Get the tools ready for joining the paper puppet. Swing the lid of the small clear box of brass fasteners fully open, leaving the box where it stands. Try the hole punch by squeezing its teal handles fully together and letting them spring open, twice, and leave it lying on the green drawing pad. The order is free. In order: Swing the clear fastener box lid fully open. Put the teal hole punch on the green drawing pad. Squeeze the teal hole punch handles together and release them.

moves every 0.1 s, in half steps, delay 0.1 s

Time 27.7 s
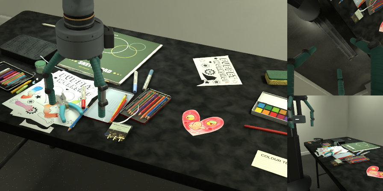C534 R470648460499600500535500594128e418550474

hold
B505500500
B517500500
B532500500
B545499500
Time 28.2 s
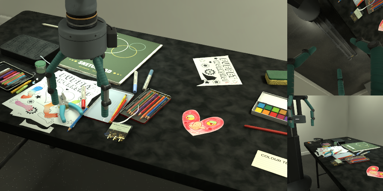C534 R475648458500600500535500594128e425549471

B553499501
B554500501
B548500500
B538499500
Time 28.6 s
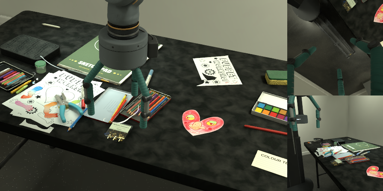C534 R498649449499600500535500594128e446550463

B523499500
B508500500
hold
hold
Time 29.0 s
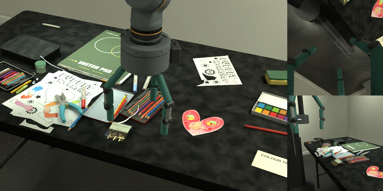C534 R503648447499600500535500594128e452550461

hold
hold
hold
hold
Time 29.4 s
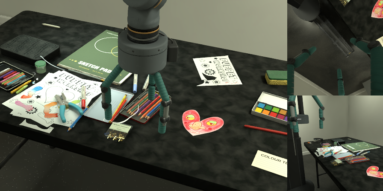C534 R503648447499600500535500594128e451550461

R492502526501500499462
R489508553
R485512580503500500500
R481512595503498500500
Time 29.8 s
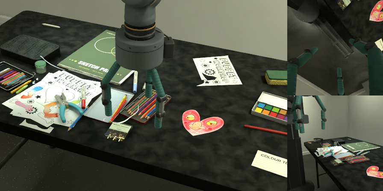C534 R501650457500600502535498594112e450547466

R479512598504498498500
R479512598
R479514598504500498500
R479514601504498498500
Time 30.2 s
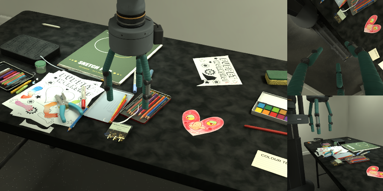C534 R496653479501600504534496594090e447543478

R479512601504500498500
R479512598504500498500
R479514598504498498500
R479514595506498500500
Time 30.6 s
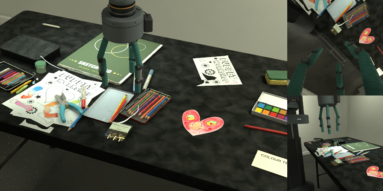C534 R491656501503600506533493594090e446542490

R482510580
R488508560504500498500
R491506538
R496502521
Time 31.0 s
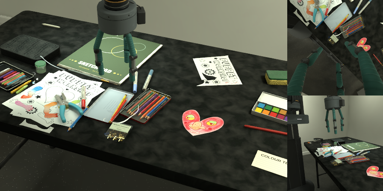C534 R488658514503600509533491594090e445542498

R497500511
hold
hold
R500500500
hold
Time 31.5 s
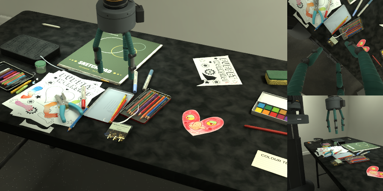C534 R488658516503600509533490594090e445542499

hold
R500504500
R500512500e500512500
R501522499e499524499
R501532499e497534500
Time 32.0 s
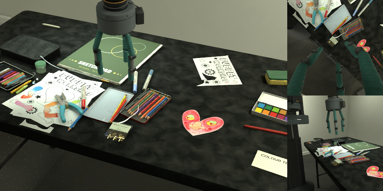C534 R488661516503600509533490594090e445545499

R500542500e501542501
R499552501e506546503
R500552500e506546500
R500544500e501542499
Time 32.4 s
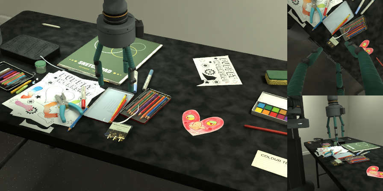C534 R488671516503600509533490594090e446554499

R500540500e500540500
R500538500e499538501
R500540500e500540500
R500540500e500540500
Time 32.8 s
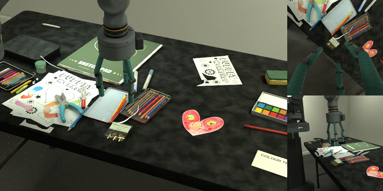C534 R488680516503600509533490594090e446563499

R499538499e499540499
R500540500e500540500
R500540500e500540500
R500540500e500540500
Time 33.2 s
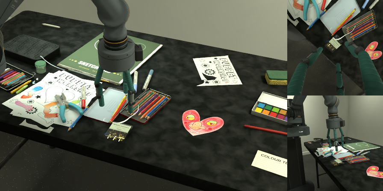C534 R488689516503600509533490594090e446572499

R500540500e500540500
R500538500e499540499
R500540500e499540499
R500538500e497540500
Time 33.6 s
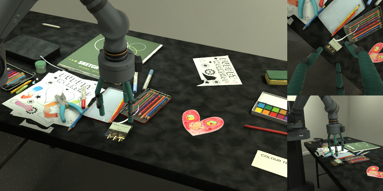C534 R488698516503600509533490594090e446581499

R500530500e493536499
R500518500e493524499
hold
hold
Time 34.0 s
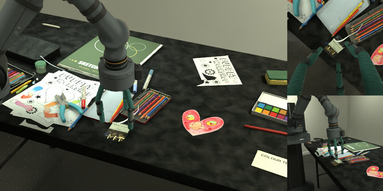C534 R488702516503600509533490594090e444586499

hold
hold
hold
R497514497
R493528496500498500500
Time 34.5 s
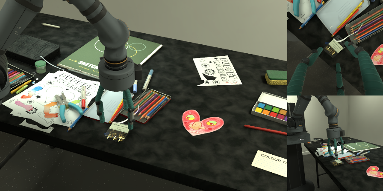C534 R488702516503600509533490594090e445587499

R493538496
R496538496
R497532497
R499524499
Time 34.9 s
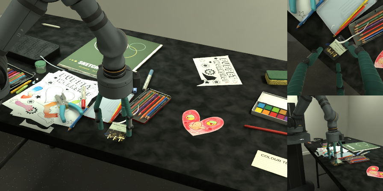C534 R486710515503600509532491594090e449590499

R500514500
R500508500
hold
hold
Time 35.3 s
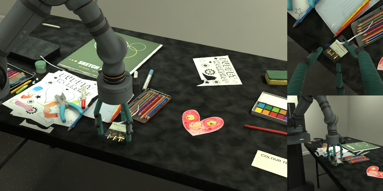C534 R486713515503600509532490594090e451591500

hold
R500500500500500500483
hold
hold
hold
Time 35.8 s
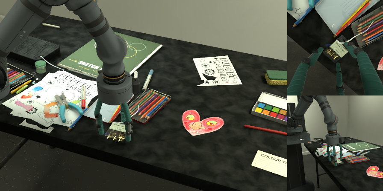C534 R486713515503600509532490594078e450591500

hold
hold
hold
hold
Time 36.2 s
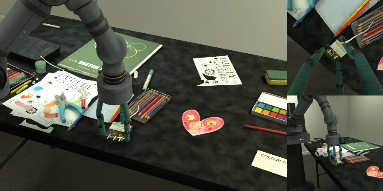C534 R486713515503600509532490594075e450591500

R500502503496500502500
R500504503492500503500
R500502503487500505500
R500500500486500506500
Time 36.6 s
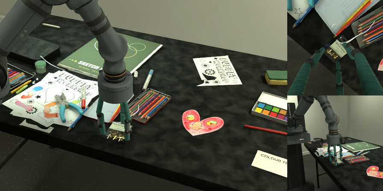C534 R486713515502600504532496595075e451591503

R501498501482500508500
R500496503478500509500
R500494506471500511500
R500492506466500512500
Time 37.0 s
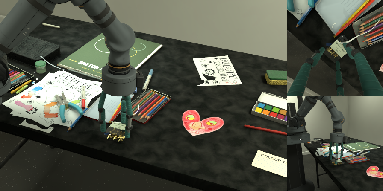C534 R487711516495599487532513594075e452594511

R503490506464500512500
R503490506464500512500
R503490508464500512500
R503490508464500512500
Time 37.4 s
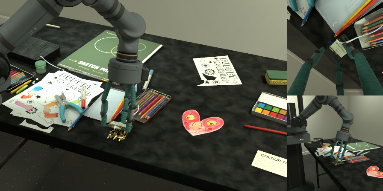C534 R487708517486591462530540586075e455604525

R505492510464500512500
R505492510466500512500
R503494508472498509500
R500496506480498506500
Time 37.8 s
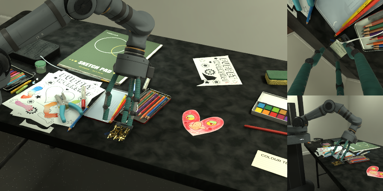C534 R488706519479578441525562574075e459619536

R500498503489500503500
hold
hold
hold
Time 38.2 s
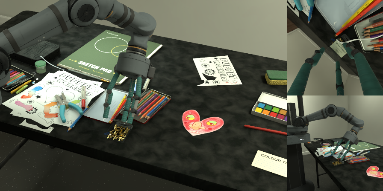C534 R488706520478575438524566571075e459623539

hold
hold
R500502500500500500514
R500500500
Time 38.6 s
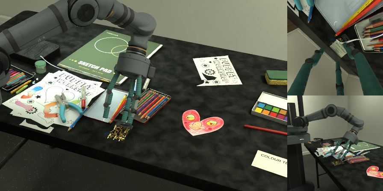C534 R488706520478575438524566571076e459623539

hold
hold
hold
R500498500
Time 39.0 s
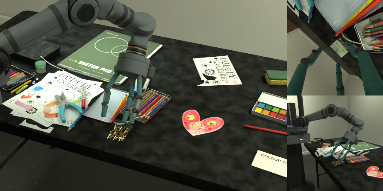C534 R488706520478575438524566571089e459623539

R499498499503500500500
R498498496515500495500
R498500490528500491500
R495500485535500486500
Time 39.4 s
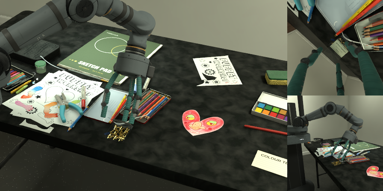C534 R488705519481582446526557578089e458614533

R491500483538500486500
R487500485536500488500
R484502488536500488500
R476502496536500488500
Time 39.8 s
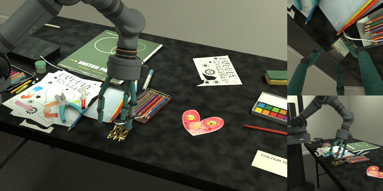C534 R485706516490595470531531590089e452597519

R466500507538500489500
R465496517538500489500
R469494521534500491500
R479494522520500494500
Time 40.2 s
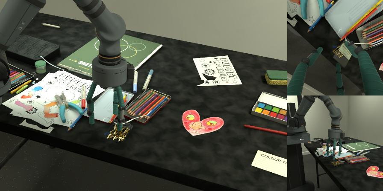C534 R478705518499600497533503594089e443586507

R488494522507500498500
R495490523
R502484521
R509478522
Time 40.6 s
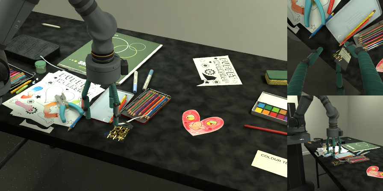C534 R477703523500600500533500594089e440584508

R509478528
R511478535
R514480538
R515488542
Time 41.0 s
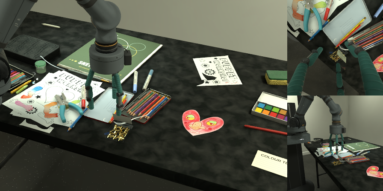C534 R479698530500600500533500595089e439585511

R515496545
R517504543
R515512539
R512520534
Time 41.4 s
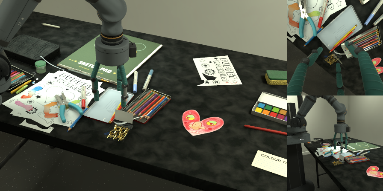C534 R483698539500600499533501594089e442588517

R511524529
R509524525
R508522518
R505518513
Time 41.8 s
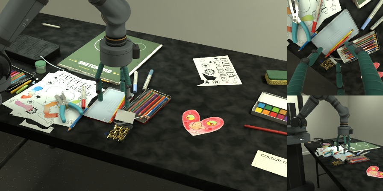C534 R484704545500600499533501594089e445592522

R503514508
R503508506
R500506503
hold
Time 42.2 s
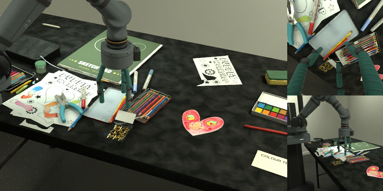C534 R485706546500600500533500595089e446593523

hold
hold
R500480500500500500512
R494462500500498500500
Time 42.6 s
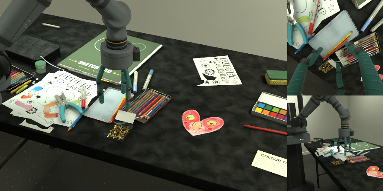C534 R485704546500600500533500595090e445593523

R472450498500488497500
R450452497500476497500
R432468496498470496500
R422490495497468497500
